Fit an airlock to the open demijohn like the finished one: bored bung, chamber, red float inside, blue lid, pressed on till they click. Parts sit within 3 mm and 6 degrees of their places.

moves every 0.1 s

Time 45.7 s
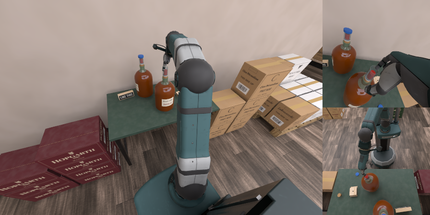C546 R504597437476597506524500597038t515510624i515583625m507543574e519544316

R500512498
R500515499
R500516500
R500514500
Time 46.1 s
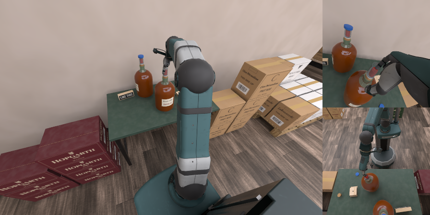C546 R504603436476597506524500597038t515510624i515583625m507543574e519544316

R500510500
R500505500
hold
R500502500
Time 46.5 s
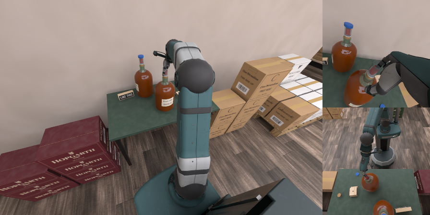C546 R504605437476597507524499597038t515510624i515583625m507543574e519544317

hold
hold
R499502501
R499502502
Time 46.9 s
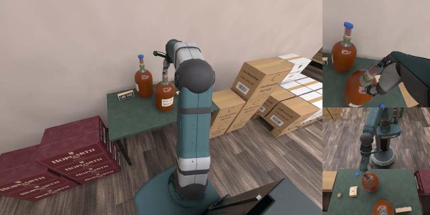C546 R504605437476597507524499597038t515510624i516583625m507543574e519544317

R498501503i499500501
R497501504499499500500
R497502504
R497502504i500502500
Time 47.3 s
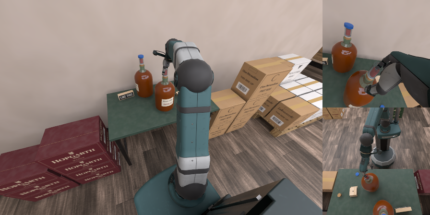C546 R503605438477597506523499597037t515510624i515582626m507543574e519545318

R497503503
R496503503
R497502502i500502500
hold
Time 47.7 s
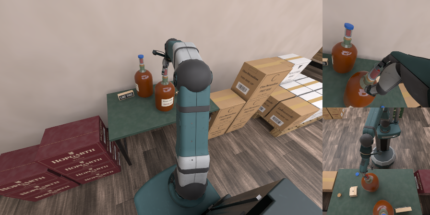C546 R503605439476597506523499597038t515510624i514583626m507543574e519546319

R499499500i501502500
R500495498
R501487497
R502479496i500499500
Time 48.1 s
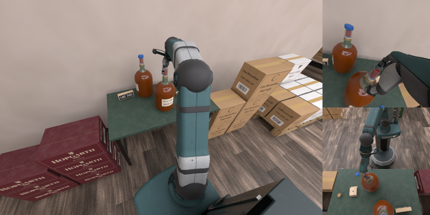C546 R503602438476597506523500597039t515510624i515585626m507543574e519545318

R502477497500500500500
R501480499
R500488500
hold
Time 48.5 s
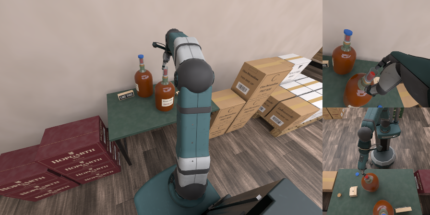C546 R503594437477597506523500597038t515510624i515584626m507543574e519545317

hold
hold
R500486500t500493500i500507500
R502474499501501501500
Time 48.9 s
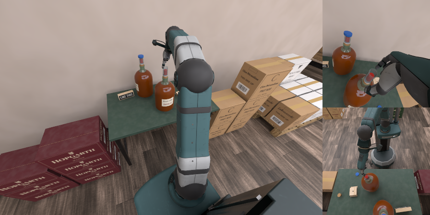C546 R503590437477597506523500597043t515507624i515587626m507543574e519545317

R512480495502506503500
R524496491504511506500
R531517489505513507500
R532533488505513506500
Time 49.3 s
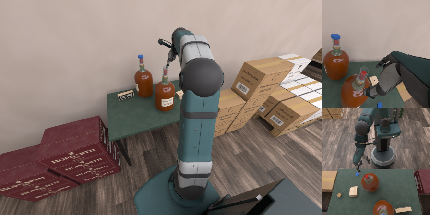C546 R513592434470594516538497592048t515503624i515591626m507543574e521541311

R532542489504513506500
R533543489505513506500
R533543488505513506500
R533543488505512506500
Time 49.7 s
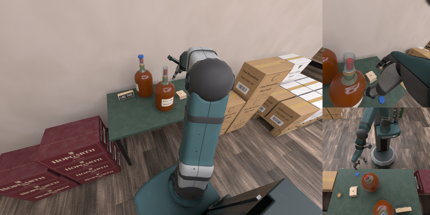C546 R524608430466590527553495584048t515503624i515591626m507543574e524539305

R533543488505512506500
R533544488505512506500
R532544489505512506500
R531544490506512506500
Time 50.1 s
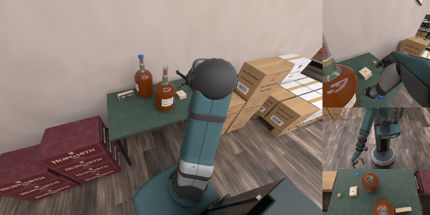C546 R539628426464583542570494571048t515503624i515591626m507543574e527540307

R530544490506512506500
R530544489506511506500
R530545489506511505500
R530546490506511505500
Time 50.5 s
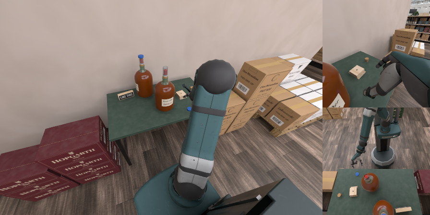C546 R551647422465576555581495558048t515503624i515591626m507543574e532544316

R530546490506511506500
R530545490506511506500
R529546491506510505500
R527546492507510505500
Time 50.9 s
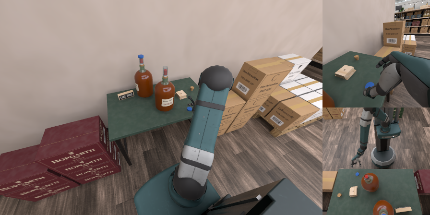C546 R563667419468567567589498545048t515503624i515591626m507543574e540555328

R523546496506508505500
R517545501505506504500
R509540506504504503500
R503531509503501502500
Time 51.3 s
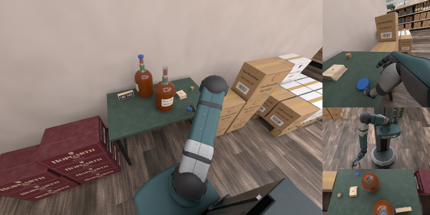C546 R568684420470561574593500538048t515503624i515591626m507543574e547570341

R500517506
hold
hold
hold
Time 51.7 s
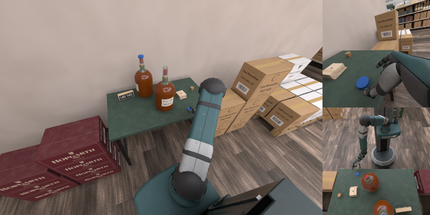C546 R568687421470560574593500538048t515503624i515591626m507543574e548575343

R496507509500499500500t500504500i500496500
R492514518500497500500
R490518522500497500500t500504500i500496500
R491517520500497500500t500503500i500499500
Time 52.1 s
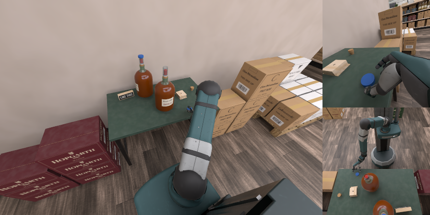C546 R565693428467560573591500541043t515507624i515587626m507543574e547580347

R492514516t500503500m500500499
R494510512500498500500i500499500m499500500
R497505507t500499500
Rt500499500m500500501
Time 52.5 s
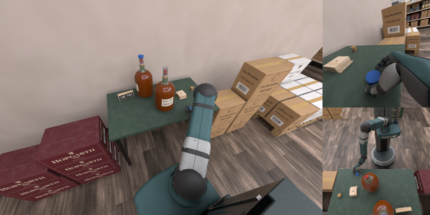C546 R563697433466560572590500543041t515509624i515586626m506543574e546585350

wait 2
Rt500505500i500496500
hold
Rt500505500i500496500
Rt500504500i500496500
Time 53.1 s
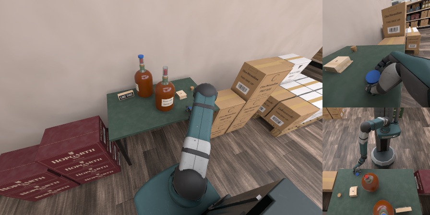C546 R563696433466560572590500543035t515513624i515582626m506543575e546585350

Rt500504500i500496500
Ri500495500
Rt500503500i500495500
Rt500504500i500494500
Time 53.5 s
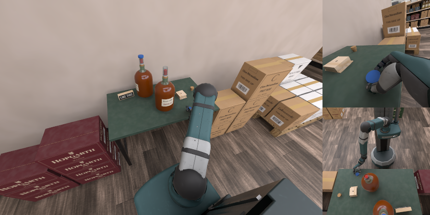C546 R563696433466560572590500543028t515516624i515577626m506543575e546585350

Ri500494500
Rt500502500i500497499
Rt501508499i501492498m500500498
Rt501514498i501486497m500500497
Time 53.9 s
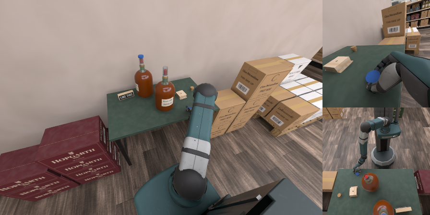C546 R563696433466560572590500543026t515517624i515574625m506543574e546585350

Rt501516497i501485497m500500497
Rt501517497i501484497m500500497
Ri502484497m500500497
Rm500500497
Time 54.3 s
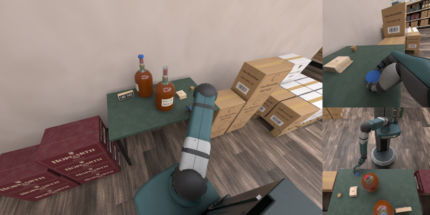C546 R563696433466560572590500543025t515518624i515573625m506544570e546585350

Rm500500497
R500493500
R500482500m500500497
R497468500
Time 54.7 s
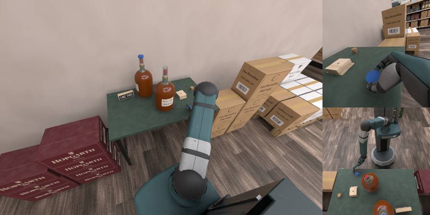C546 R563691433466560572590500543025t515518624i515573625m506544566e545583349

R493457500500499500500m500500497
R487451502500498500500
R482449503500497500500
R479449504500496500500m500501498
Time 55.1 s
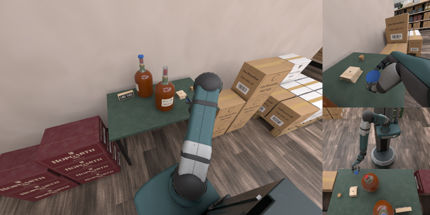C546 R557670433463560571589500546025t515518624i515573625m507544564e541567340

R476450504500496500500
R474451504500495500500
R474450505500495500500
R474451505500495500500
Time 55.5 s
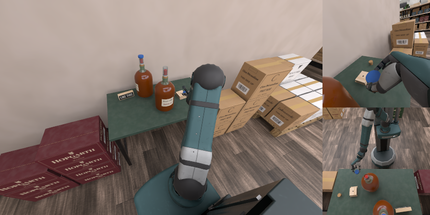C546 R546649435459560569585500552025t515518624i515573625m507545562e534554329

R475451504500495500500
R474450504500495500500
R474450504500495500500
R473451505500495500500
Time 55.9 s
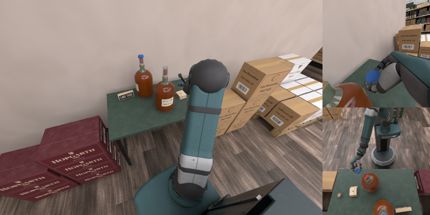C546 R536628437454560566582499558025t515518624i515573625m507545562e528545317

R472452505500495500500
R471452506500495500500
R470452506500495500500
R470454508500495500500
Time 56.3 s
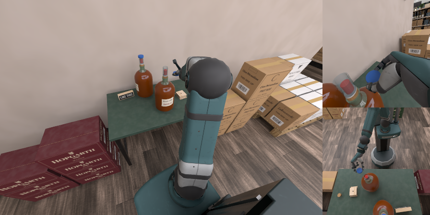C546 R524607439449560562577499564025t515518624i515573625m507545562e524540308

R467456511500494500500
R466462513500494500500
R465471514500494500500
R470487512500495500500
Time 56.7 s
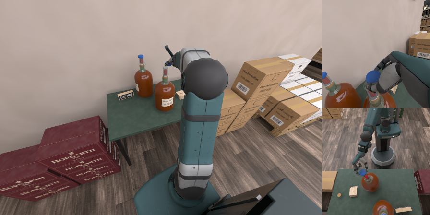C546 R510593444444560557571499570025t515518624i515573625m507545562e522540307

R481507508500497500500
R491515504
R496510501
hold
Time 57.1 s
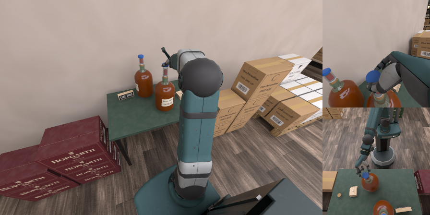C546 R506597446443560556570500571025t515518624i515573625m507545562e521541310

hold
R500500500500500500500
R500501501501500501500
R501503501502501502500
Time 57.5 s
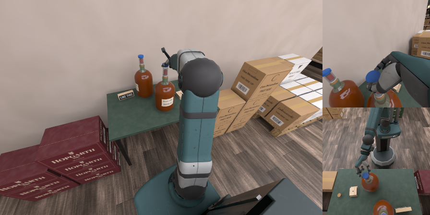C546 R506597446443559557570499571025t515518624i515573625m507545562e521541310

R501505501502501502500
R501506501
R500506500
R500506500
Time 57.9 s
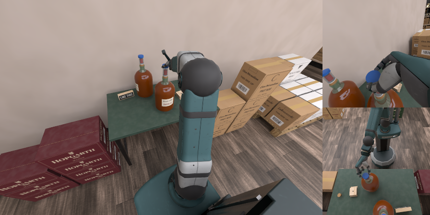C546 R506600446443558558571500571025t515518624i515573625m507545562e521541311

R500506500
R500506500
R500504500
hold
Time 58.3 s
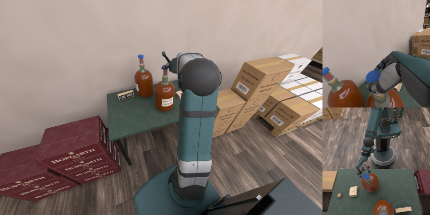C546 R506602446443558558571499571025t515518624i515573625m507545562e521542312

hold
R500502500
R500505500t501518496i502483496
R500506500t501519496i502482496
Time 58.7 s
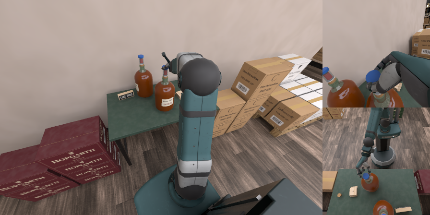C546 R506602446442558558571499571025t516519624i515573625m507545562e520542312

R500507500
R500507500
hold
R500504501
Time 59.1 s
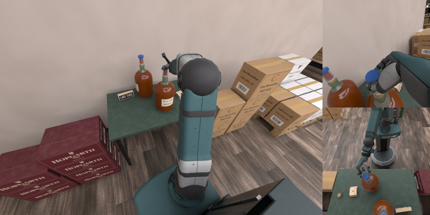C546 R506603446442557558571499571025t517519624i515573625m507545562e520542313

R500502501
R500500501
R500498501
R500498500t498518497
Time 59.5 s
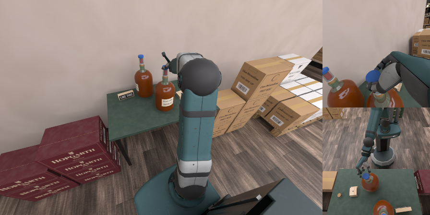C546 R506602446443558558571499571025t515519624i515573625m507545562e521542312

hold
Rt499513498i502487498
Rt500508499i501492499
Rt500506499i501494499
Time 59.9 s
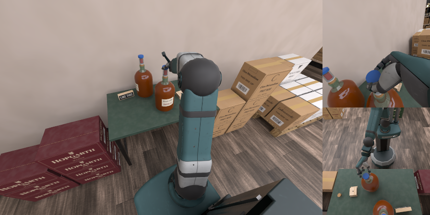C546 R506602446443558558571500571026t514518624i515574626m507545562e521542312

Rt500502500i500497500
R500501501t500499500i500501500
Rt500497500i500503500
Rt500495500i500505500
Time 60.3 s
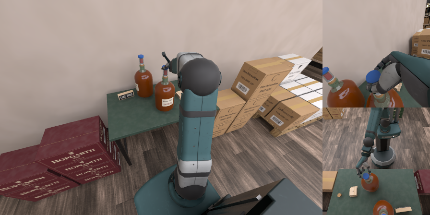C546 R506602446443558558571500571029t514516624i515576626m507545562e521542312

R500500500t501495500i500506500m500499505
Rt501498500i500504500m500499506
Rm500500506
Rm500500506
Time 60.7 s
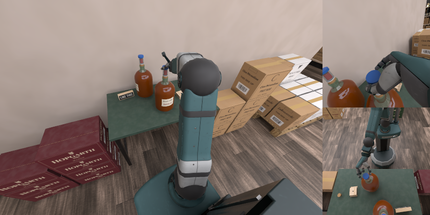C546 R506602446443558558571500571034t514513624i515581626m507544569e521542312

R500499500m500500506
R500497500
R501493499
R501490498
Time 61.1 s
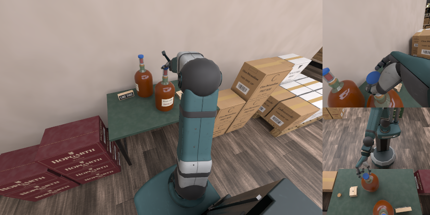C546 R506600446443558558571499571034t514513624i515581626m506544574e521542311

R501492498
R501495498
hold
hold
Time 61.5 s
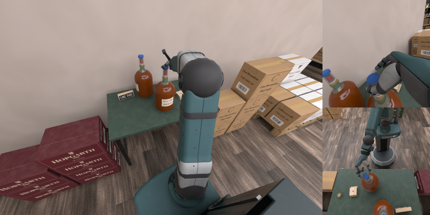C546 R507598445443558558571499571034t514513624i515581626m506544574e521541310

hold
Rt501506500i500494500
Rt501512500i500488500
Rt501512500i500488500
Rt500511500i500486500
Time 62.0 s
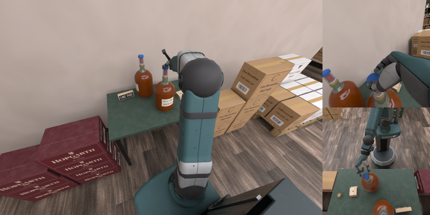C546 R507598445443558558571499571018t516524624i515569626m507544574e521541310

Rt500510500i500493500
Rt500503500i500494500
Rt500504500
Rt500502499i501494498
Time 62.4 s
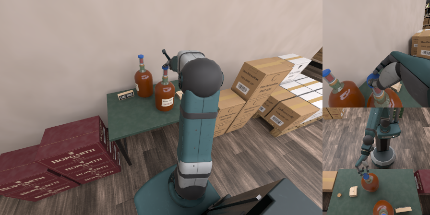C546 R507598445443558558571499571008t515530625i515562626m507544574e521541310

Rt501510497i502489496m500500498
R500503500t500501500i500501500m500500501
R500506500
R500508500
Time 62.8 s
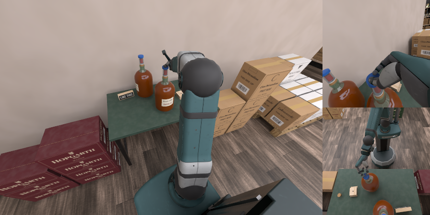C546 R507599445443557558571499571002t517534624i516559625m507544575e521541310

R500511499t498497501
R500514500499500500500t497497501i499504501
R500516501
R500516501t495496501i498505501
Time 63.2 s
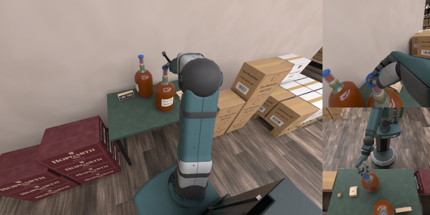C546 R507600446443556560571498570002t519534624i517559625m507544575e521541312

R500515501497500500500t494496501
R500510501t493495501i497506501
R500505501
R500499501t492494500i496506501
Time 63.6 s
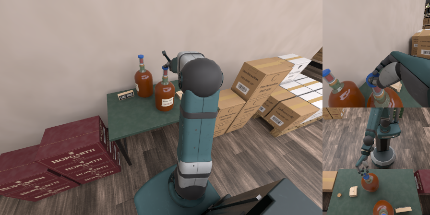C546 R507599445443557559571499570003t517534624i516560625m507544575e521541311

R500495501t492494501
Rt493494500i497505501
R500498500i500499500
Rt498498500i500497499
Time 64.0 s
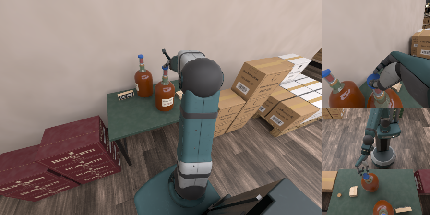C546 R507598445443558558571500570010t511529624i515565626m507544575e521541310

Rt500499500
R502499498t501493500i500505499
R509492491500501500500t502479499i500518500
R517483483500503500500t503470499i499529500
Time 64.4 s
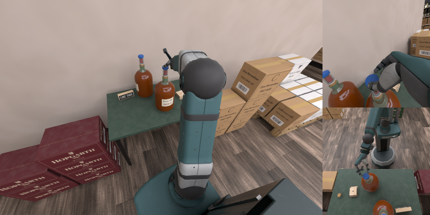C546 R509596442443558559572500569027t512516624i515574625m507544575e521540308

R522477476500504500500t503477500i500525500
R523475475500504500500t502488500
R520479479500504500500
R516485485500503500500
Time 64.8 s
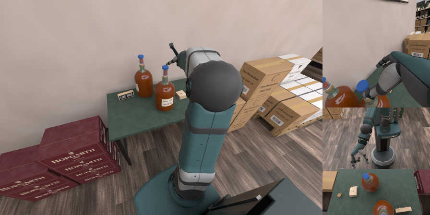C546 R518586433447557562576500565054t515499624i515594625m507544575e522536296

R509493492
hold
hold
R500500501
